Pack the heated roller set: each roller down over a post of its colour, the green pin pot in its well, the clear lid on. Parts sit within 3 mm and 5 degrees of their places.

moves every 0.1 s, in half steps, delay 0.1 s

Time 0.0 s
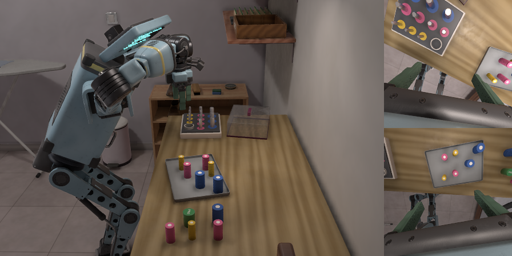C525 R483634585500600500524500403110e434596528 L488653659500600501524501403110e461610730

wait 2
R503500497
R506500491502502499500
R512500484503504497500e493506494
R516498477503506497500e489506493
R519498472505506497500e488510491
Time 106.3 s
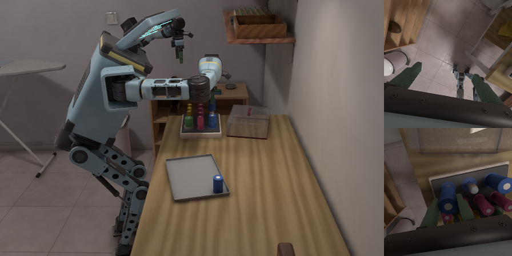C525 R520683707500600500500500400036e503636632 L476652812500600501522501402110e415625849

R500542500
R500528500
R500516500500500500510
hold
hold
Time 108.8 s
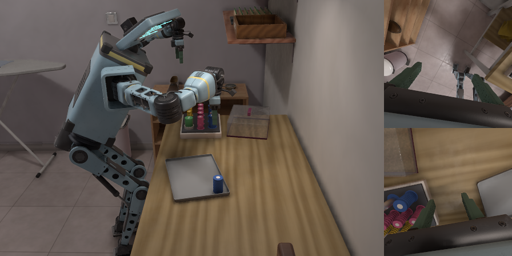C525 R519679639500600500500500400057e473636580 L476652812500600501522501402110e415625849

R499500393
R499498393
R499500393
R498500395
R498500395
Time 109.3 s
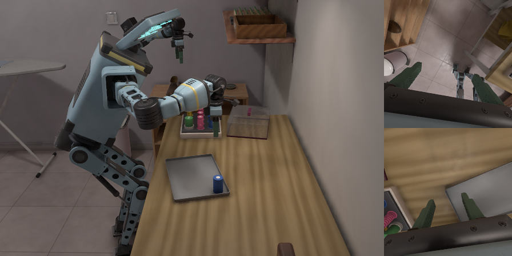C525 R519679609500600501500501400057e455636570 L476652812500600501522501402110e415625849

R497500392
R497500392
R498500395
R498500395
R496502394
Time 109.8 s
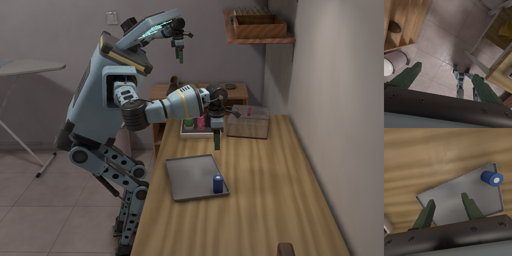C525 R519679579500600501500501400057e444636565 L476652812500600501522501402110e415625849

R498506395
R498514397
R499530411
R498542430
R500540459
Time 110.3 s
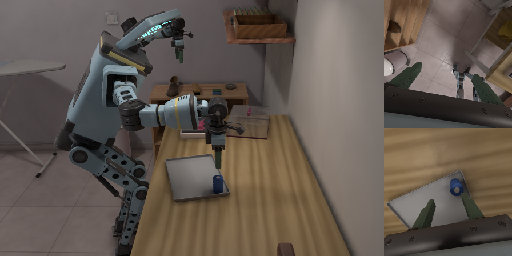C525 R518684552500600501500501400057e442636565 L476652812500600501522501402110e415625849

R502530484
R502516499
hold
hold
R500500500
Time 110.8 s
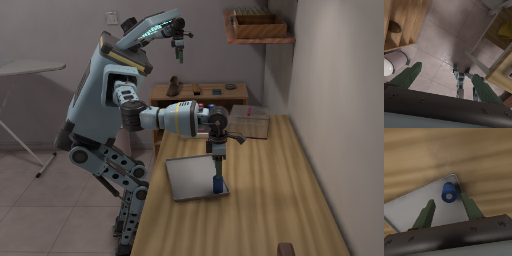C525 R518689549500600500500500400057e443636565 L476652812500600501522501402110e415625848

R500502500
R500514498
R500526498
R500538498
R500542498
R500532500
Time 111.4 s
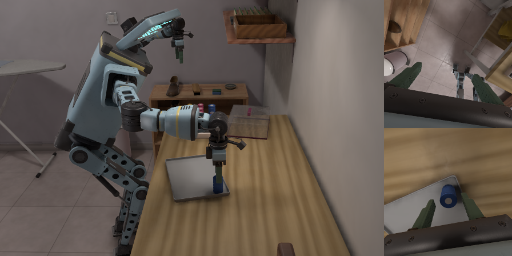C525 R518696548500600500500500400057e443637565 L476652812500600501522501402110e415625848

R500520502
R500510500
hold
hold
R500500500500500500460
R500500500500500500460
